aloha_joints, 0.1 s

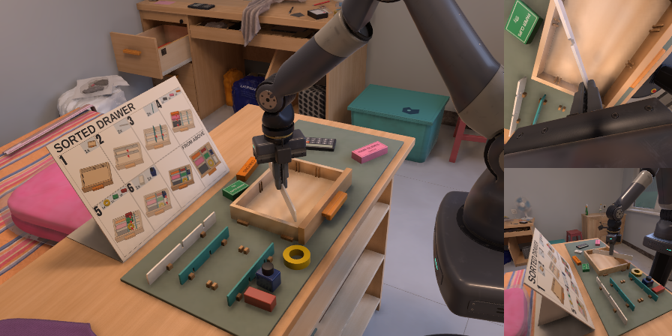R joints 14 46 88 0 47 49, 510 -107 107, -1 1 -100, -89 -46 0, 3. Torso joints 512. Base. Camera 284 801 741, 26 -81 -53, -96 -26 -7
[0.238, 0.799, 1.527, 0.008, 0.825, 0.852, 0.03, 0.512, 0.000, 0.000, 0.000]

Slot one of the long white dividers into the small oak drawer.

[0.310, 0.792, 1.542, 0.004, 0.815, 1.171, 0.00, 0.512, 0.000, 0.000, 0.000]
